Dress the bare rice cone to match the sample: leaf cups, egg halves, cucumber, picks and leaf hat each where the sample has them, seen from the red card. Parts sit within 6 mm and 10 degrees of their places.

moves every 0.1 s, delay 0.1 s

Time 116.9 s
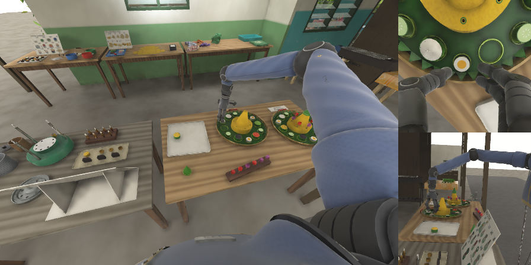C546 R542671461500600501462501407053t500461676i515537678m485537678e600541380

R450491477e480493506
R449494477e477497507
R449498476e476499507
R450500476
R449500477
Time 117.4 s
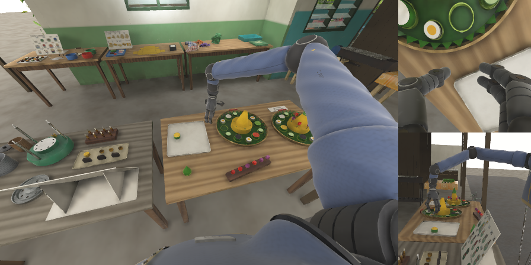C546 R519668451500600500462500407055t500460676i515538678m485538678e591539383

R449500477
R450500476
R449500476e468501506
R450500476
R449500476500499500500
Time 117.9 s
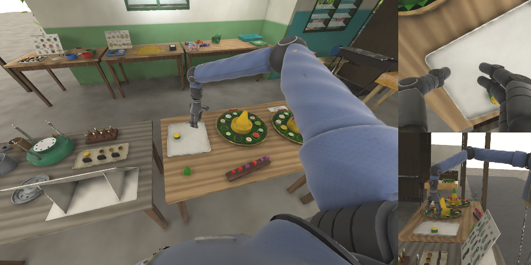C546 R492668439500600500462500407055t500460676i515538678m485538678e576540386

R450502476
R450504476
R454506478e465505502
R459508481
R471510487
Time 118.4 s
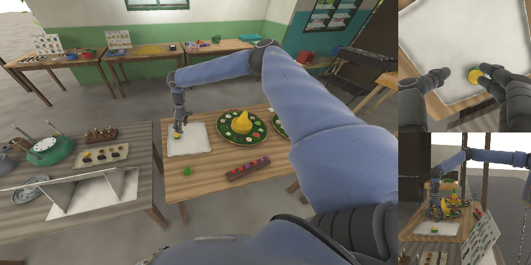C546 R466669427500600500463500407055t500460676i515538678m485538678e558542388

R483511492
R492508495
R497503498
hold
hold
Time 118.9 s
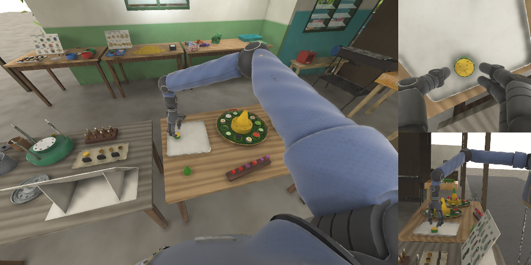C546 R457673423500600500463500407055t500460676i515538678m485538678e550545388

R499506500
R498512501
R498517501
R499518500
R500516498
